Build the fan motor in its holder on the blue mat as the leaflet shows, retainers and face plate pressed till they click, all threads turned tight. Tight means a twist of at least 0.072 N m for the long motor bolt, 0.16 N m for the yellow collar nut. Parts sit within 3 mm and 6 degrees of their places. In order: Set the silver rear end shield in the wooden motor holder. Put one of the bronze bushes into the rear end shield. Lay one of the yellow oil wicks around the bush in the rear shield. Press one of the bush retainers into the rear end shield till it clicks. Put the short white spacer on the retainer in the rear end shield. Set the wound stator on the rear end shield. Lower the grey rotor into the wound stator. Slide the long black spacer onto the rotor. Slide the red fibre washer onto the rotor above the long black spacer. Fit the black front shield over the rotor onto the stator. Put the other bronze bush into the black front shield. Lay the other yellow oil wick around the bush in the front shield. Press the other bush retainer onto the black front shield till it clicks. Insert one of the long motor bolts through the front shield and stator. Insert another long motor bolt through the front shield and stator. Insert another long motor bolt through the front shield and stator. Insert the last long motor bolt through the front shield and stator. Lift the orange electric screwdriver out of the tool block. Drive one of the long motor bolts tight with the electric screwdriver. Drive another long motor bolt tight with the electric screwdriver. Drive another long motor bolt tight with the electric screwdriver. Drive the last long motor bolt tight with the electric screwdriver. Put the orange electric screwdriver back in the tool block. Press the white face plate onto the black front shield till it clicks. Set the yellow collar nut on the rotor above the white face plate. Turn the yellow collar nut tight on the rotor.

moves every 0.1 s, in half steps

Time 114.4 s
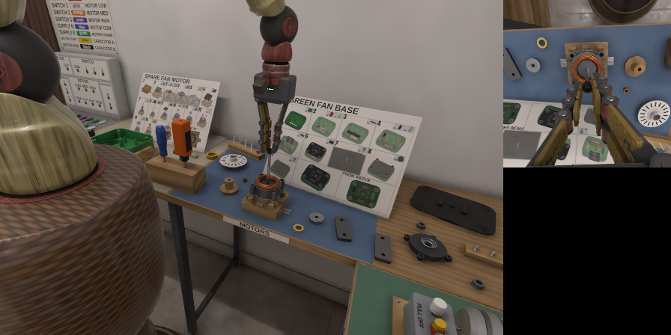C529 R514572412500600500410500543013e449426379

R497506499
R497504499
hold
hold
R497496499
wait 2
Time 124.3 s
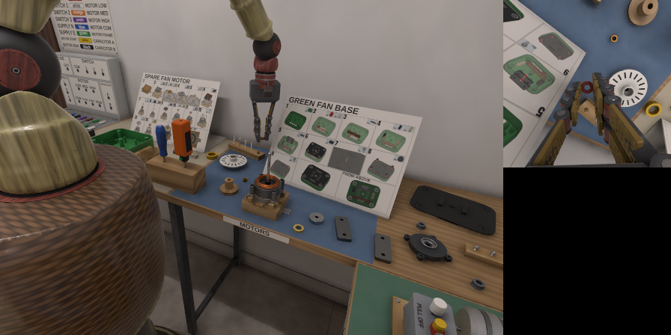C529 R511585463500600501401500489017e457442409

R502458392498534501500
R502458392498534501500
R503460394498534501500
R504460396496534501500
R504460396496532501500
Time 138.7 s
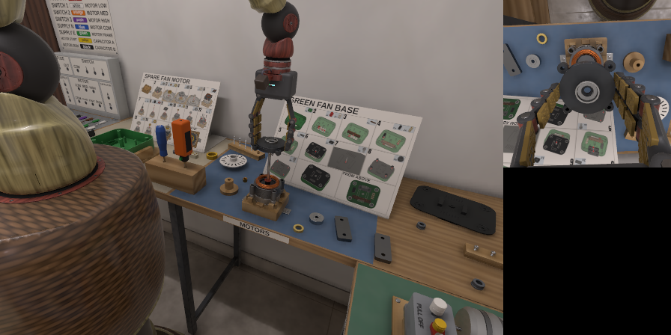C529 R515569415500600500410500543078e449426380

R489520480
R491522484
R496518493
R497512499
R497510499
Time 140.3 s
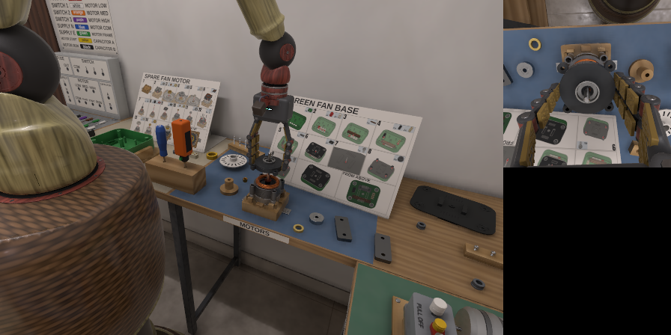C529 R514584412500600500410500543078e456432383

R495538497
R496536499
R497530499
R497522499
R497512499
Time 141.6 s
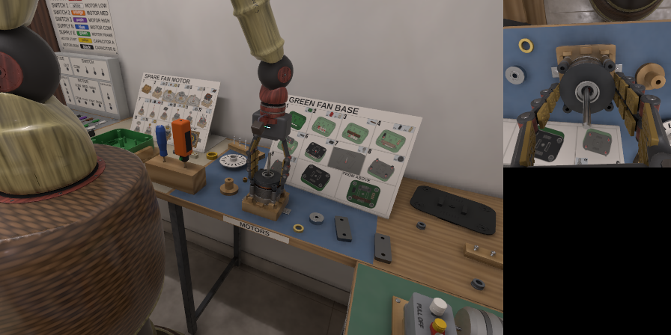C529 R514595412500600500410500543078e462438386

hold
hold
R498498501
R498502501
R497504499
R497504499
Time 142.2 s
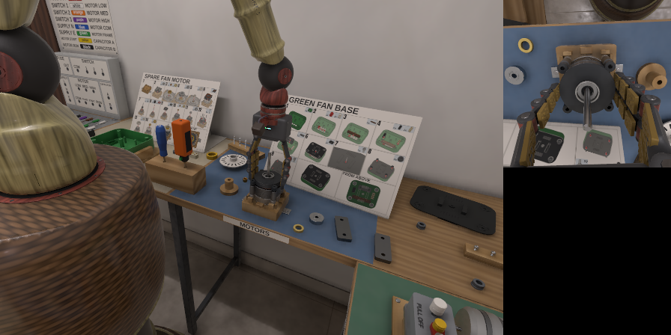C529 R514596412500600500410500543078e463438386

R497504499
R497504499
R497502499
hold
hold
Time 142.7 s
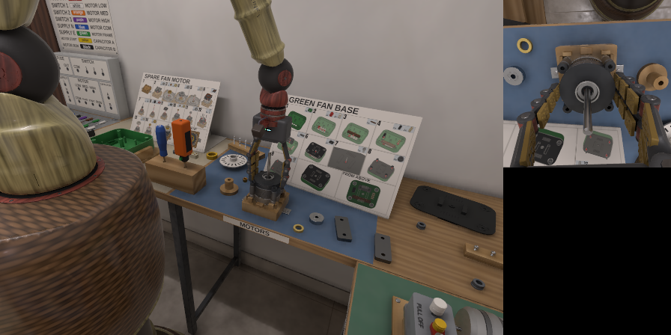C529 R514596412500600500410500543078e463439386

R497502499500500500514
hold
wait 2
R497500499
hold
hold
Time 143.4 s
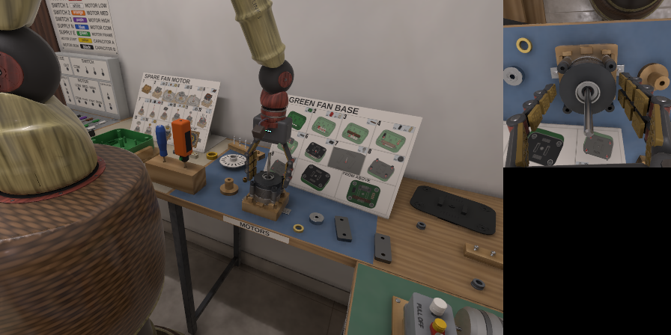C529 R514597412500600500410500543092e463439387

hold
hold
hold
R497472499
R497444499
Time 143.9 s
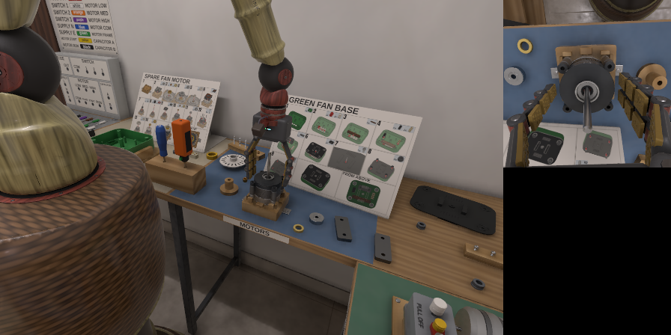C529 R514594412500600500410500543092e463438386

R497412499
R495398497500500500460
R497386503500500500460
R492394515500500500460
R477436545
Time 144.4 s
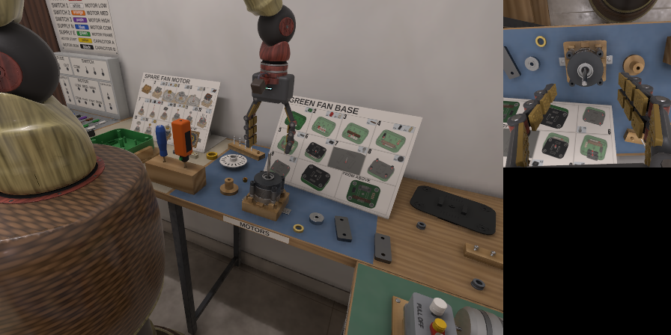C529 R513569414501600501410500543089e449426379

R462486576
R454530591499500503460
R453552589500500500460
R457568579500500500462
R460576572
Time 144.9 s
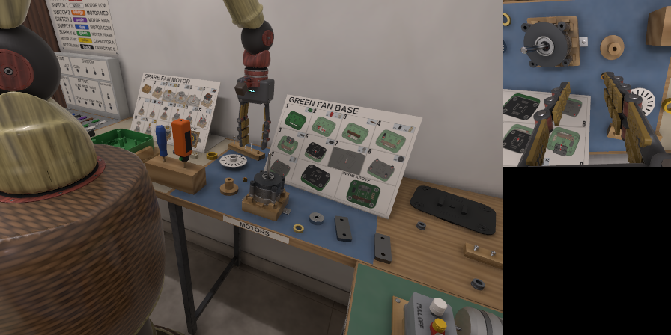C529 R503580436500600499410501543047e448430391

R465586560503500501500
R470592550
R480590534
R486582521
R492564509
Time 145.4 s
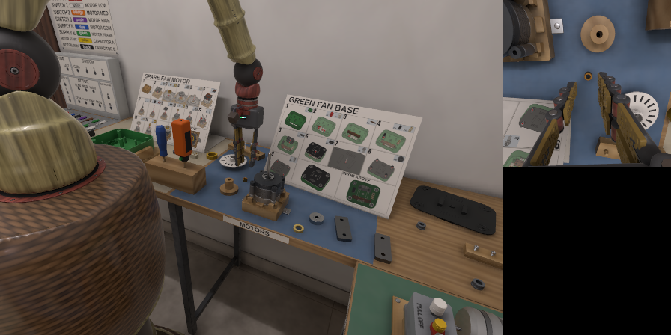C529 R497602446500600499410500543031e456443405

R495546504
R496524499
hold
hold
hold
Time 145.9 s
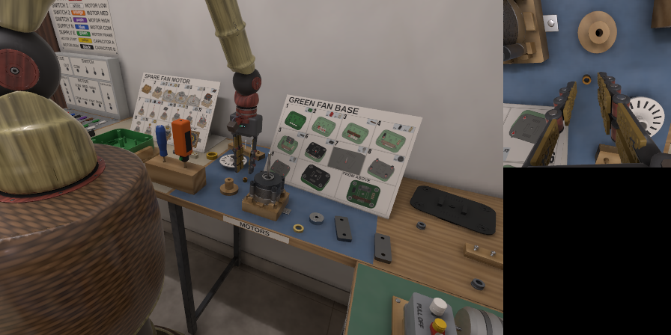C529 R497607446500600500410500543031e458447408

hold
R500514500
R499530498
R499536496
R499530498
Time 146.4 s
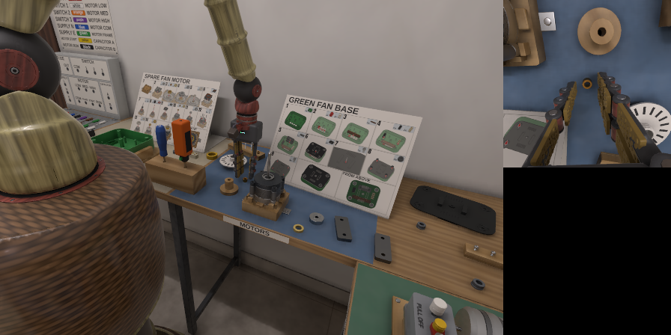C529 R497613446500600500410500543031e460451410

R497518499
R497508499
R497500499
hold
R497498499500500500477
hold
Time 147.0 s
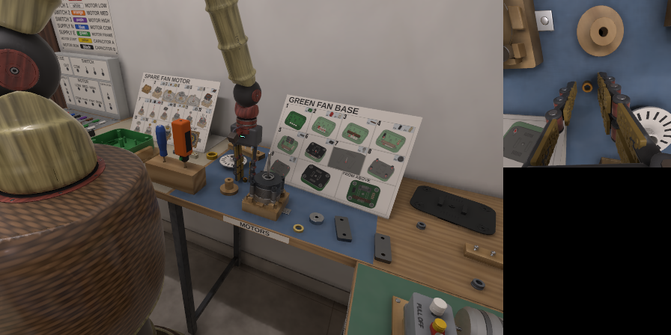C529 R497615446500600500410500543031e461453411

hold
hold
hold
hold
R497496499
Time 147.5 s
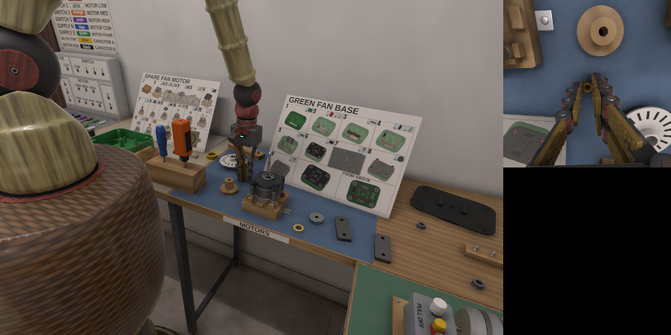C529 R497615446500600500410500543014e461453411

hold
hold
R497496499500500500494
hold
hold
hold
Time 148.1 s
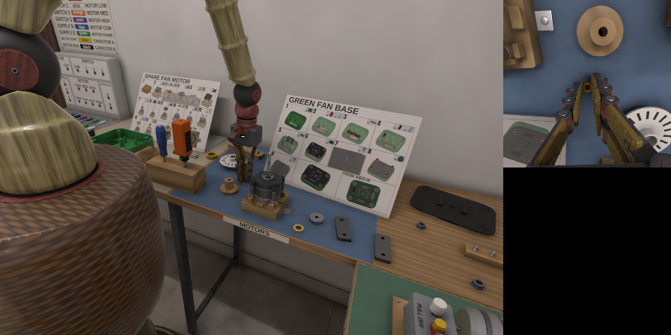C529 R497615446500600500410500543013e461453411

hold
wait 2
R497476499
R497450499
R501422496
R501406489
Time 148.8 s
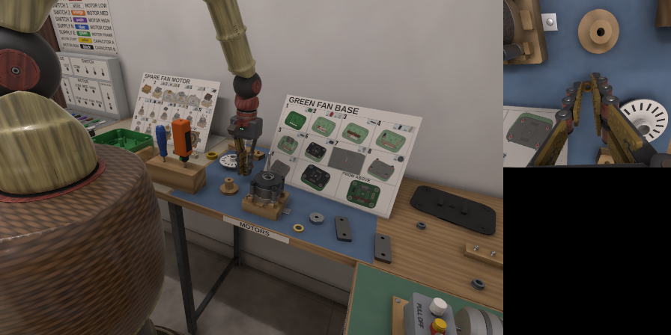C529 R497609446500600500410500543013e458447408

R507398483500500500500
R511396475
R517402461
R524406450
R528418438
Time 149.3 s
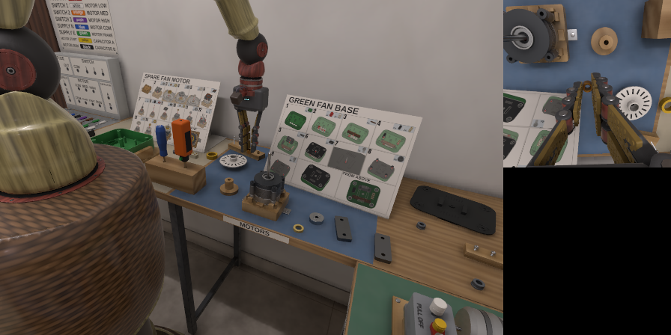C529 R501582438500600501410500543013e449432394

R534424430
R534436424
R537444421
R533456426
R528464436
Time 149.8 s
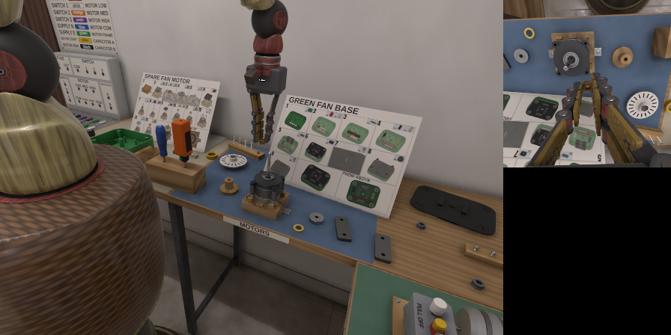C529 R510567420500600501410499543013e446424381

R522472451
R516478465
R508486480
hold
hold
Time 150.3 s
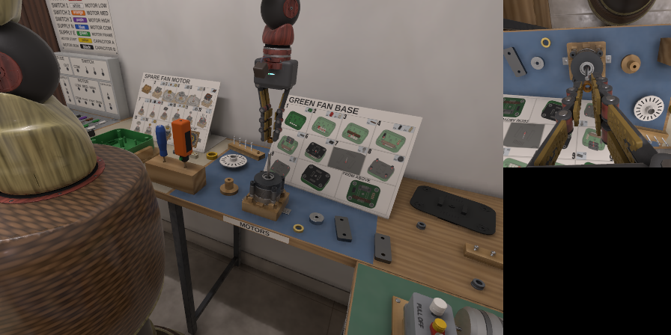C529 R514563412500600500410500543013e445423377

hold
R499512496
R499528496
R499534496
R499528498
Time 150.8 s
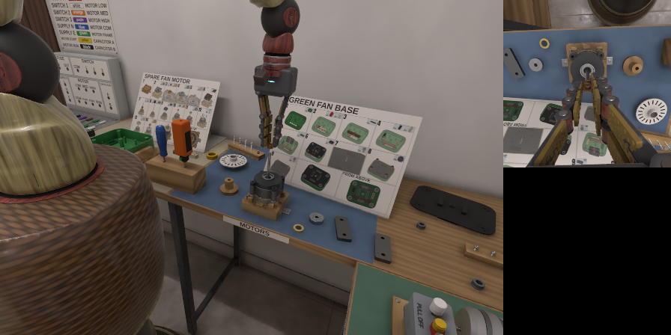C529 R514567412499600500410500543013e448425378

R497518499
R496510499
R496506499
R497506499
R497504499
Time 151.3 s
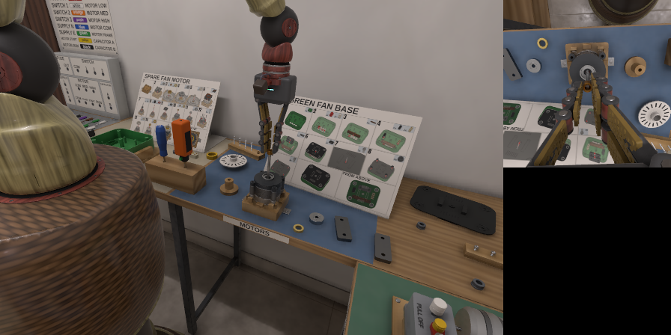C529 R514572412500600500410500543013e450426379

hold
hold
hold
R497512499
R497526499
R497538499
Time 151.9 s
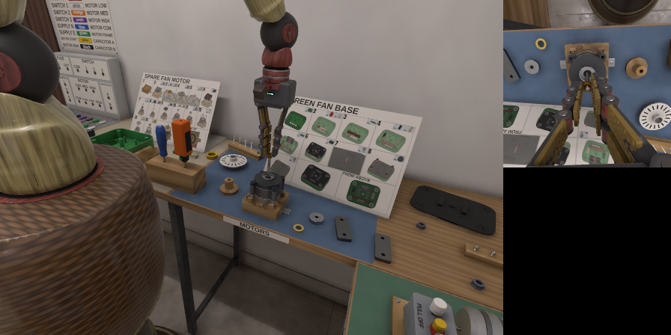C529 R514575412499600500410500543013e452428380

R500536500
R497538499
R497538499
R497534499
R497530499
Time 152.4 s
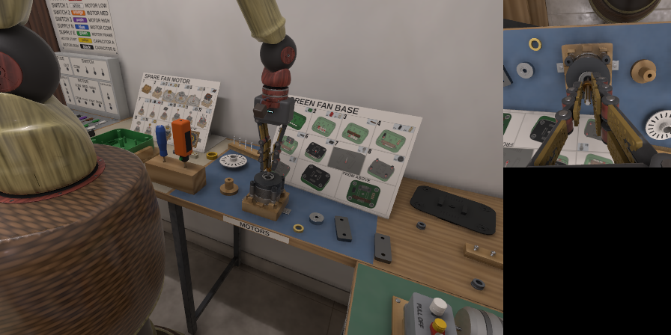C529 R514585412499600500410500543013e457433383

R497520499
R497512497
R497504497
hold
hold
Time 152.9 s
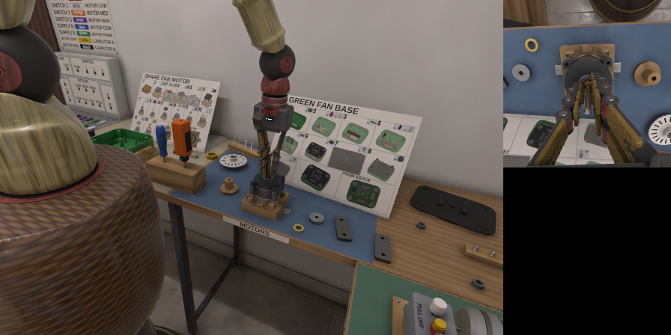C529 R514589412500600500410500543013e459435384

hold
R498498501
R498504501
R497506499
R497508499
R497504499
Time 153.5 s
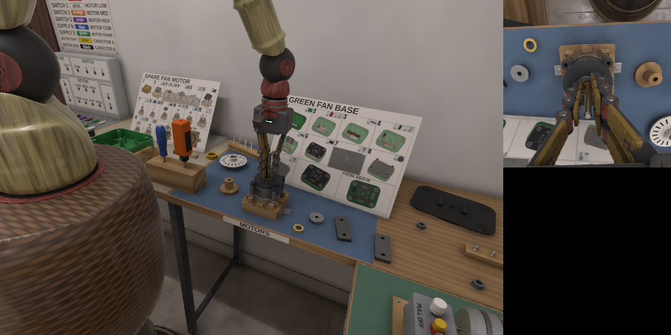C529 R514591412500600500410500543013e460436385

R497502499
R497496499
hold
hold
hold
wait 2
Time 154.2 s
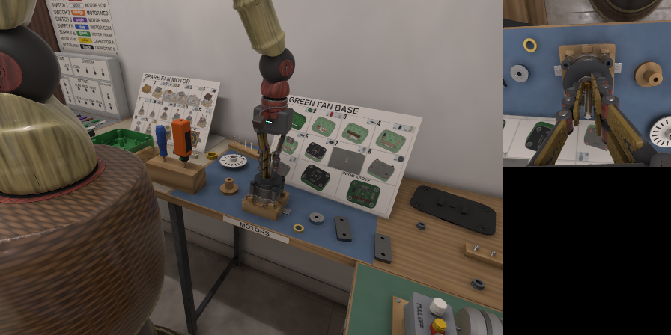C529 R514591412500600500410500543013e460436385

R497496499500500500511
hold
hold
hold
hold
hold
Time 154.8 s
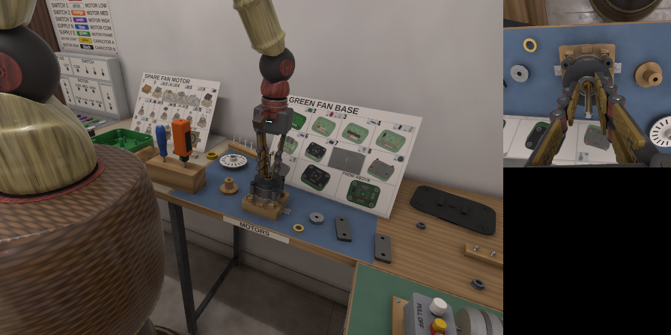C529 R514591412500600500410500543024e460436385

R497496499
hold
hold
R497472499
R497446499
R497414499
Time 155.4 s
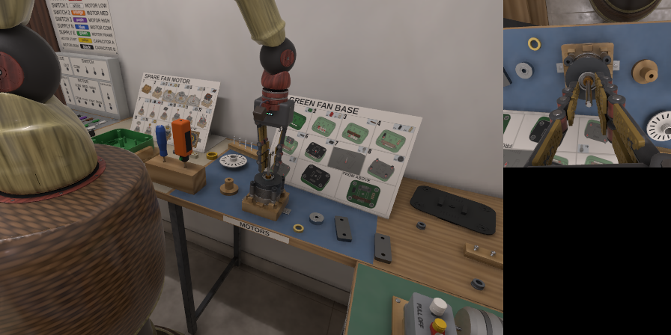C529 R514584412500600500410500543024e457433383

R496402495500500500520
R508396487
R520410470
R539454447
R554502426
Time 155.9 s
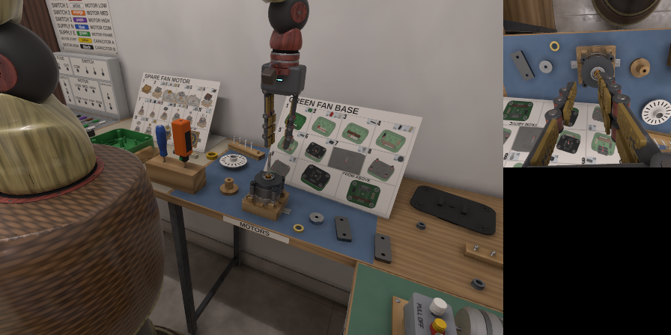C529 R518565407501600501410500543032e448424376

R557544418
R555562425
R543578438
R532588450
R522598463
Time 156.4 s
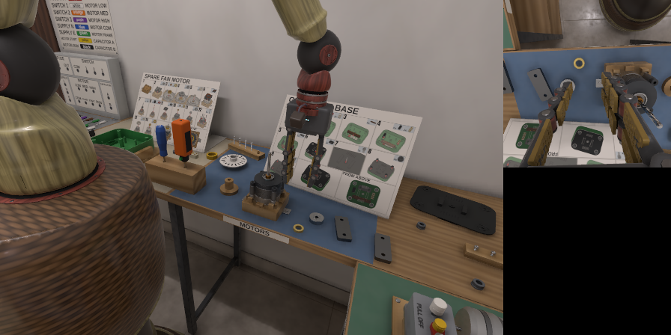C529 R532584389499600500410499543044e464433372

R515602474
R508596485
R503582489
R500562494
R497546497
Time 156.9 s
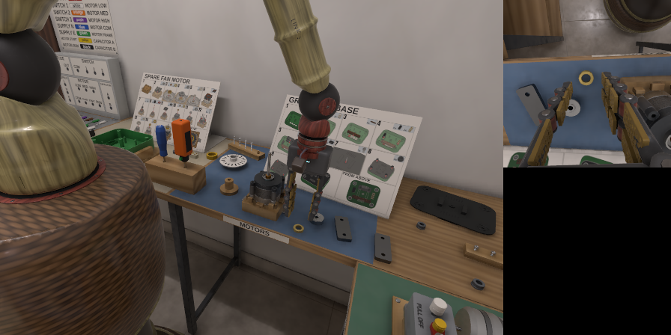C529 R534605386499600500410499543044e478447373

R498522501
hold
hold
hold
hold
R499514498
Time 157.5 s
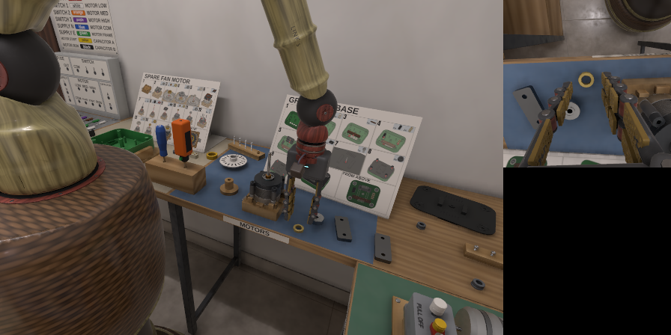C529 R534607386500600500410500543044e479449374

R499530498
R497536499
R499530498
R499518498
R497508499
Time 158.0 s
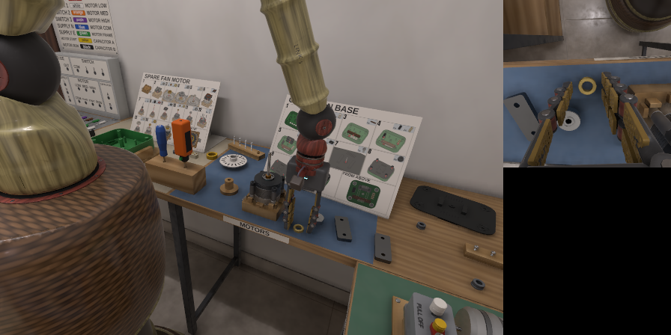C529 R534615386499600500410500543044e483455375

hold
hold
R497498499500500500481
R497498499
hold
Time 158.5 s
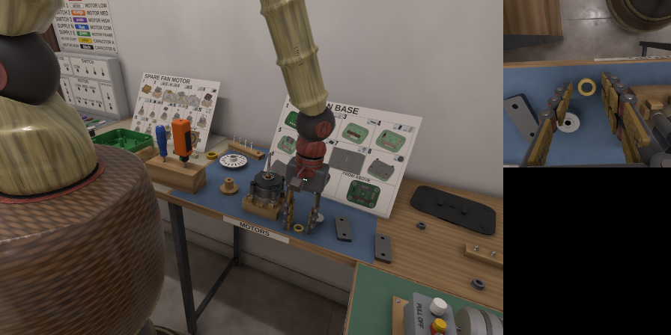C529 R534616386500600500410500543043e484455375

hold
hold
hold
R497496499500500500497
hold
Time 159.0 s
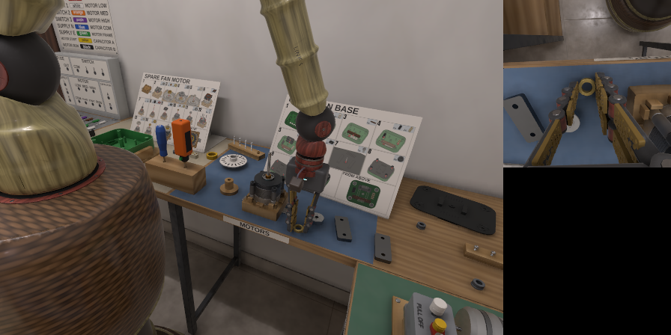C529 R534616386500600500410500543025e484455375

hold
R497474499
R497448499
R500418500
R496402499
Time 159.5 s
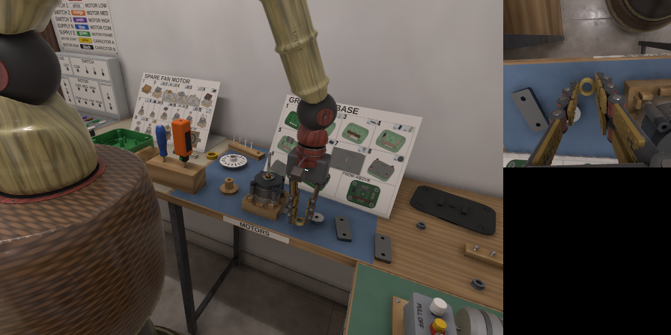C529 R534607386500600500410500543024e479449374

R494390502
R494388506500500500500
R488390514
R478394524
R469404540
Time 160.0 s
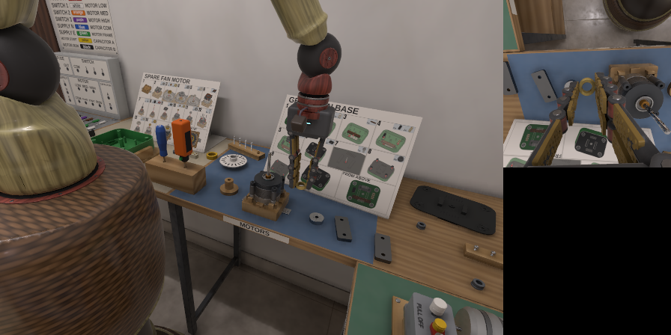C529 R532583388501600500410501543024e463432372

R457416554
R447438568
R440456574
R441476572
R449488563
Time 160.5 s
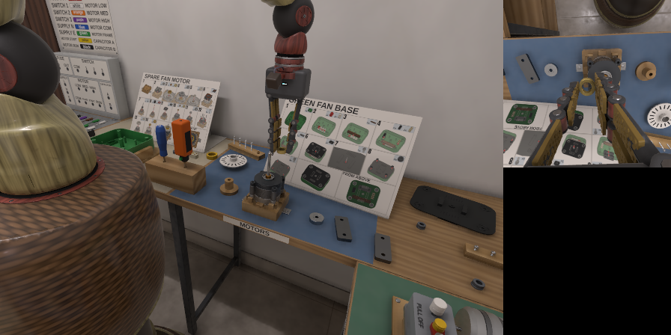C529 R519566405501600499410501543024e449424376

R462504546
R476514529
R487512511
R494504502
hold
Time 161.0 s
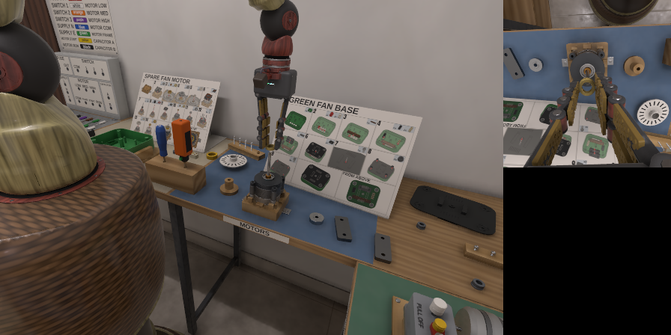C529 R514568412500600500410500543024e448425378

hold
hold
R498500501
R498506501
R497510499
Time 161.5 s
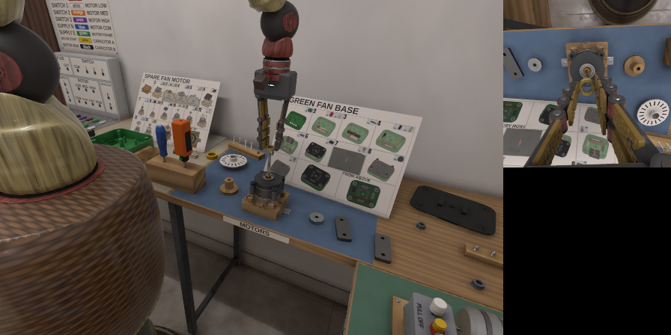C529 R514570412500600500410500543024e448425379

R497510499
R497508499
R497508499
R495508497
R495506497
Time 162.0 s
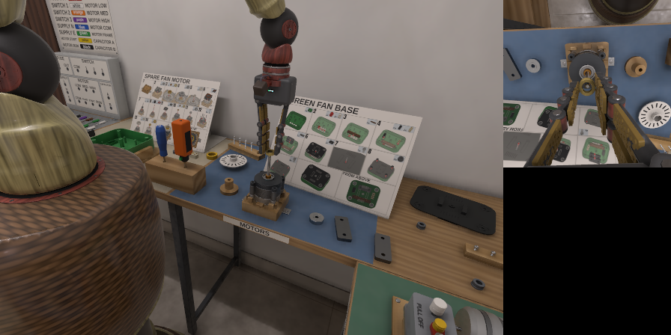C529 R514573412500600500410500543024e450426380

R497502499
hold
hold
hold
R497514499
R497532499
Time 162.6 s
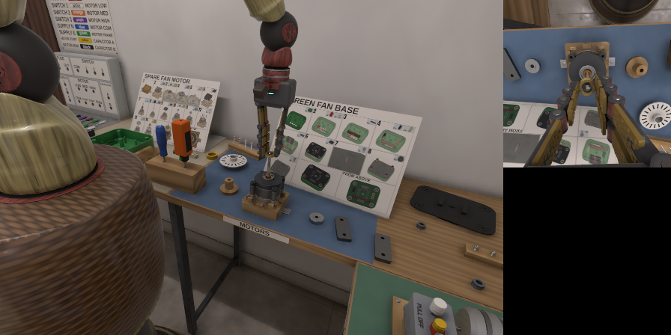C529 R514575412500600500410500543024e451427380

R497546499
R497544499
R495542497
R497536499
R497526499
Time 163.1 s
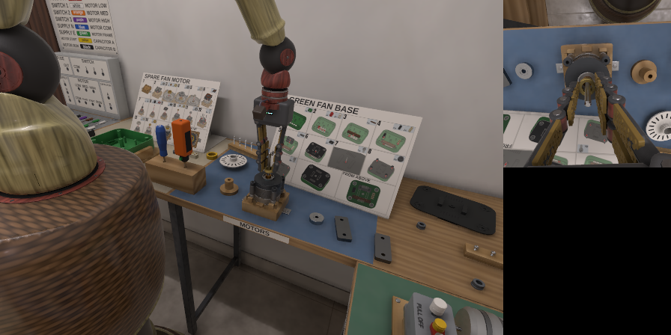C529 R514586412500600500410500543024e457433383

R497514499
R497504499
hold
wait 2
R497498499
R497504499
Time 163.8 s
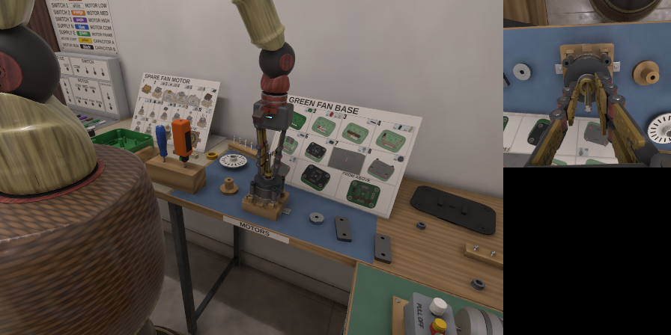C529 R514588412500600500410500543024e459434384

R497508499
R497510499
R497506499
hold
hold
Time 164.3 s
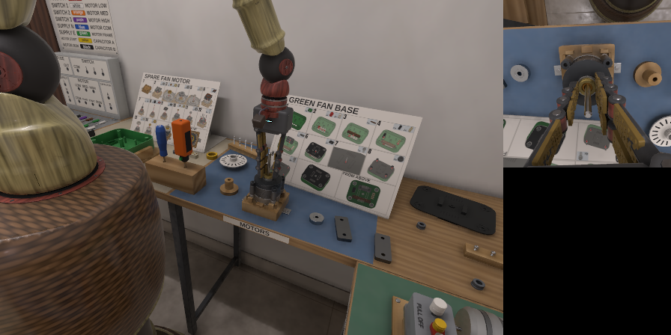C529 R514591412500600500410500543025e460435385

hold
hold
R497496499500500500508
hold
hold
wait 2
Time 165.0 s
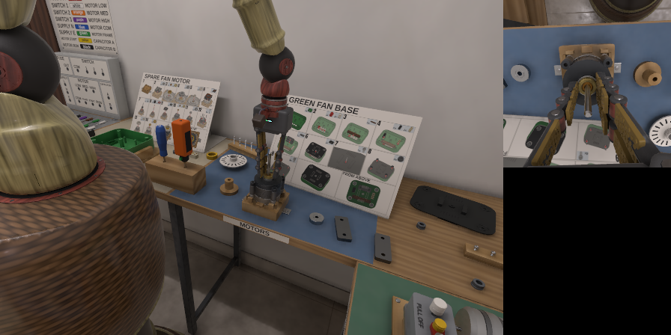C529 R514590412500600500410500543029e460435385

hold
hold
R497496499
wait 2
R497472499
R497444499
R497410499
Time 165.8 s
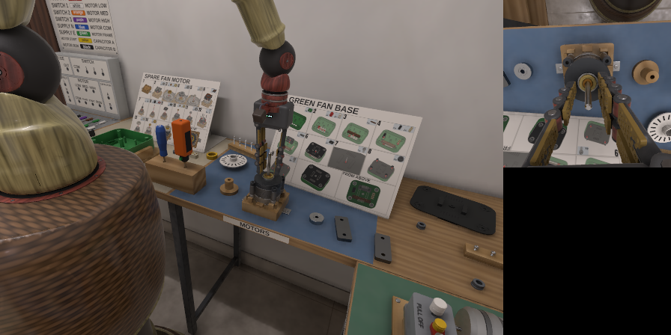C529 R514587412500600500410500543033e457432383

R499396496500500500522
R518394490
R539412479
R569456467
R589500456
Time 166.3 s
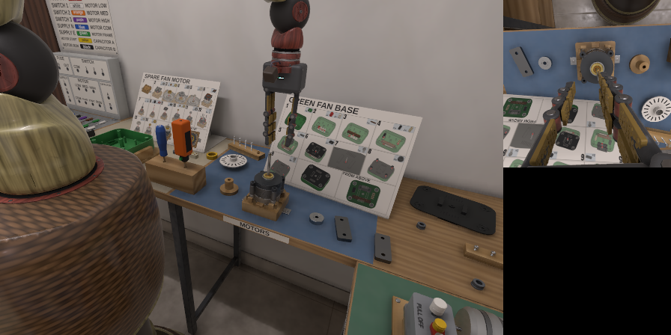C529 R521564409501600500410500543038e450424377

R594538452
R592554453
R577570458
R560582466
R544596475
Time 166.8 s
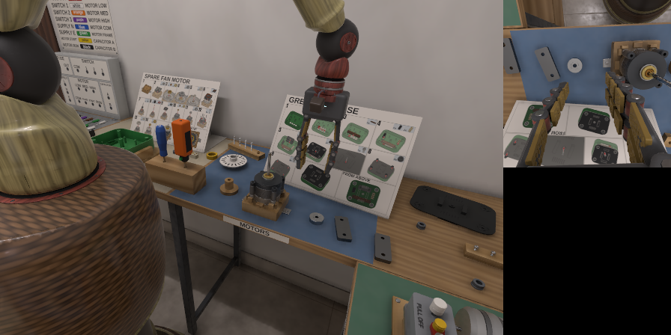C529 R543579398499600500410499543055e470437377

R532602481
R517598488
R508586493
R503566495
R499546496
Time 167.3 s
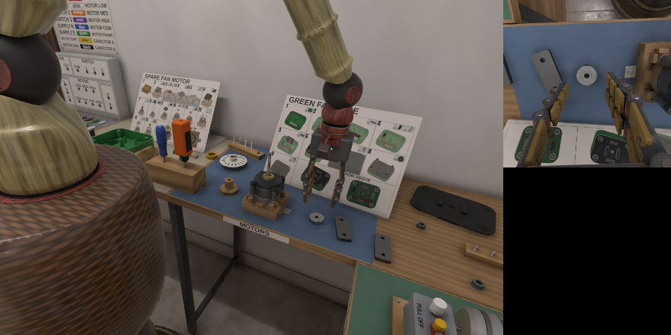C529 R548602396499600500410499543055e483452378

R497524499
hold
hold
R497496499
hold
